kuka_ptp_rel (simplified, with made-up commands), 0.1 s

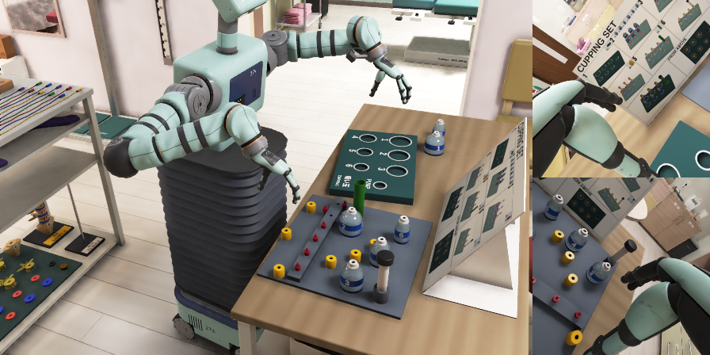R joints 13 86 11 127 100 -92 68, 428 -367 231, 0 0 -100, 100 0 0, 81, tips 13 -10 103, 18 89 104, 3 90 105. L joints 92 47 -49 102 106 -124 110, 535 87 325, 0 0 -100, -100 0 0, 81, tips 13 10 103, 20 -89 104, 5 -90 105. Torso joints 240. Base. Camera 955 -1255 925, -45 72 -53, 86 51 -3

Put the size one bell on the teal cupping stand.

L: PTP_REL {A1 -0.47, A2 0.70, A3 0.12, A4 0.89, A5 0.06, A6 0.15, A7 0.07}
L: SET_thumb({thumb_x 0.0, thumb_y -1.0, thumb_z 0.0})
L: SET_index({index_x 0.0, index_y 1.5, index_z 0.5})
